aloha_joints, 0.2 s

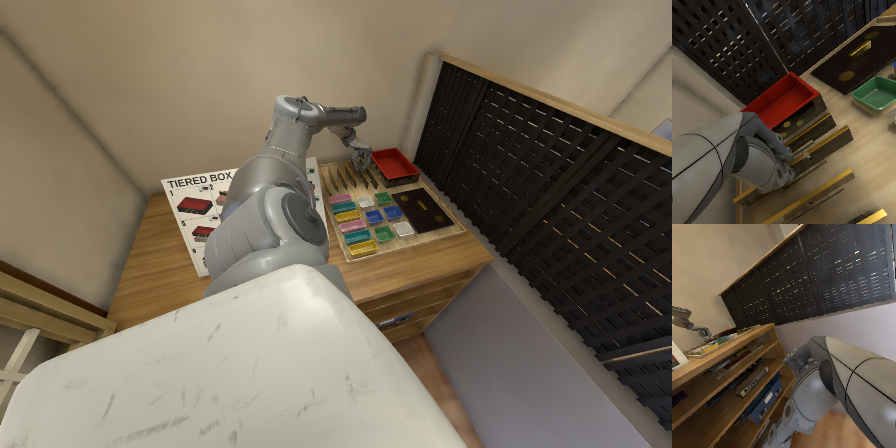R joints -59 5 10 137 91 -68 -28, 139 -165 -7, 0 85 -52, 99 8 14, 104, tips 9 -10 133, 25 112 135, 6 113 135, -11 113 131. L joints 40 80 -60 46 129 -47 -50, 547 788 54, -6 1 -100, -99 15 7, 0, tips 17 -43 134, 26 -57 136, 6 -58 135, -11 -45 61. Torso joints 786. Base. Head 64 48. Camera 86 74 633, 29 60 -75, 90 -43 0
[0.704, 1.399, -1.045, 0.808, 2.247, -0.819, -0.880, 0.00, 0.017, -0.043, 0.134, 0.026, -0.057, 0.136, 0.006, -0.058, 0.135, -0.011, -0.045, 0.061, -1.037, 0.093, 0.167, 2.399, 1.593, -1.187, -0.480, 1.00, 0.009, -0.010, 0.133, 0.025, 0.112, 0.135, 0.006, 0.113, 0.135, -0.011, 0.113, 0.131, 0.786, 0.000, 0.000, 0.000, 1.122, 0.844]

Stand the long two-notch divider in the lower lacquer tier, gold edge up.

[0.721, 1.450, -1.048, 0.870, 2.231, -0.832, -0.832, 0.00, 0.019, -0.063, 0.125, 0.023, -0.046, 0.131, 0.006, -0.050, 0.131, -0.011, -0.047, 0.060, -1.037, 0.093, 0.167, 2.399, 1.593, -1.187, -0.480, 1.00, 0.009, -0.010, 0.133, 0.025, 0.112, 0.135, 0.007, 0.113, 0.135, -0.011, 0.113, 0.131, 0.786, 0.000, 0.000, 0.000, 1.121, 0.844]
